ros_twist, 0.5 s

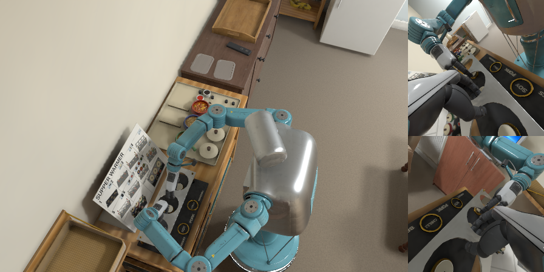R 498 183 93, 0 0 -100, -1 100 0, 24, tips 15 27 124, 24 66 125, 7 66 125. L 498 308 93, -1 0 -100, -1 100 0, 24, tips 14 -27 125, 23 -66 126, 6 -66 126. Base. Camera 167 802 1579, 17 -54 -82, -94 -34 3

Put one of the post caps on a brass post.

right_twist: {linear: {x: 0.000, y: 0.000, z: 0.030}, angular: {x: 0.00, y: 0.00, z: 0.00}}
right_gripper: {position: 0.037}
right_thumb: {thumb_x: 0.000, thumb_y: -0.013, thumb_z: 0.000}
right_index: {index_x: 0.000, index_y: 0.013, index_z: 0.000}
right_middle: {middle_x: 0.000, middle_y: 0.013, middle_z: 0.000}
left_twist: {linear: {x: 0.000, y: 0.000, z: 0.030}, angular: {x: 0.00, y: 0.00, z: 0.00}}
left_gripper: {position: 0.039}
left_thumb: {thumb_x: 0.002, thumb_y: 0.017, thumb_z: 0.001}
left_index: {index_x: 0.000, index_y: -0.016, index_z: 0.000}
left_middle: {middle_x: 0.000, middle_y: -0.016, middle_z: -0.001}
cmd_vel: {linear: {x: 0.000, y: 0.000}, angular: {z: 0.000}}
